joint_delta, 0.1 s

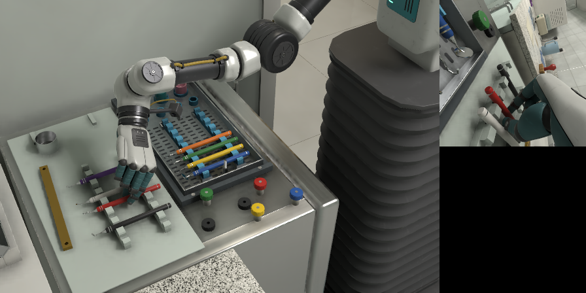R joints 52 -5 52 43 -72 -97, 693 -44 29, 50 15 -85, 1 99 17, 0, tips 15 35 124, 16 57 126, 7 44 67, -10 41 59, -21 40 53. Torso joints 344. Base. Camera 928 778 901, -35 -66 -67, -87 49 -1

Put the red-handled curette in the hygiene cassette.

R500500516496489511499t501507499i502493498m500500500r500500500l500500500 B500500500
